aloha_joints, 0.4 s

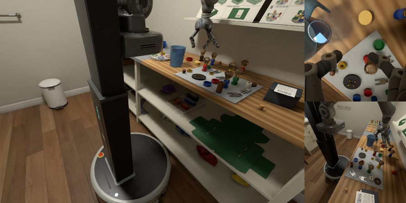R joints -6 34 3 101 -7 46 32, 632 101 1021, 8 9 -99, 77 -64 0, 55, tips 0 -40 175, 30 119 162, 0 38 178, -30 123 159. Torso joints 864. Base. Camera -251 -608 1226, 47 69 -55, 84 -55 3
[-0.098, 0.598, 0.050, 1.763, -0.131, 0.806, 0.558, 0.36, 0.000, -0.040, 0.175, 0.030, 0.119, 0.162, 0.000, 0.038, 0.178, -0.030, 0.123, 0.159, 0.864, 0.000, 0.000, 0.000]

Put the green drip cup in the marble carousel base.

[0.029, 0.773, 0.050, 1.634, -0.084, 0.751, 0.455, 0.37, 0.000, -0.040, 0.175, 0.030, 0.124, 0.156, 0.000, 0.038, 0.178, -0.030, 0.125, 0.157, 0.864, 0.000, 0.000, -0.001]
